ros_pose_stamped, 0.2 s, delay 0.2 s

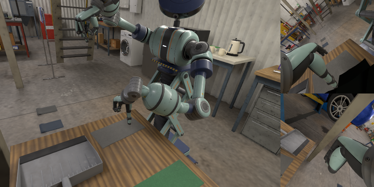R 623 36 1246, 0 0 -100, 100 0 0, 0, tips 21 44 80, 17 48 124, 6 44 74, -10 40 66. L 535 222 932, 1 0 -100, 0 100 0, 96, tips 15 12 123, 24 -104 125, 6 -106 125, -10 -40 66. Camera 849 758 1379, -53 -71 -46, -82 56 9
right_pose: {position: {x: 0.6229, y: 0.0358, z: 1.2457}, orientation: {x: 0.708, y: 0.707, z: 0.000, w: 0.001}}
right_gripper: {position: 0.0000}
right_thumb: {thumb_x: 0.0208, thumb_y: 0.0442, thumb_z: 0.0802}
right_index: {index_x: 0.0174, index_y: 0.0477, index_z: 0.1245}
right_middle: {middle_x: 0.0061, middle_y: 0.0437, middle_z: 0.0743}
right_ring: {ring_x: -0.0098, ring_y: 0.0400, ring_z: 0.0659}
left_pose: {position: {x: 0.5347, y: 0.2215, z: 0.9315}, orientation: {x: -0.001, y: 1.000, z: 0.001, w: 0.003}}
left_gripper: {position: 0.0960}
left_thumb: {thumb_x: 0.0151, thumb_y: 0.0119, thumb_z: 0.1231}
left_index: {index_x: 0.0239, index_y: -0.1040, index_z: 0.1247}
left_middle: {middle_x: 0.0059, middle_y: -0.1057, middle_z: 0.1253}
left_ring: {ring_x: -0.0097, ring_y: -0.0401, ring_z: 0.0665}

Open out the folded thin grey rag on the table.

right_pose: {position: {x: 0.6228, y: 0.0359, z: 1.2458}, orientation: {x: 0.708, y: 0.707, z: 0.000, w: 0.001}}
right_thumb: {thumb_x: 0.0213, thumb_y: 0.0445, thumb_z: 0.0798}
right_index: {index_x: 0.0177, index_y: 0.0474, index_z: 0.1245}
right_middle: {middle_x: 0.0065, middle_y: 0.0438, middle_z: 0.0748}
right_ring: {ring_x: -0.0098, ring_y: 0.0400, ring_z: 0.0658}
left_pose: {position: {x: 0.5348, y: 0.2212, z: 0.8880}, orientation: {x: -0.001, y: 1.000, z: 0.001, w: 0.003}}
left_gripper: {position: 0.0720}
left_thumb: {thumb_x: 0.0152, thumb_y: -0.0037, thumb_z: 0.1243}
left_index: {index_x: 0.0238, index_y: -0.0853, index_z: 0.1255}
left_middle: {middle_x: 0.0059, middle_y: -0.0895, middle_z: 0.1253}
left_ring: {ring_x: -0.0097, ring_y: -0.0401, ring_z: 0.0663}
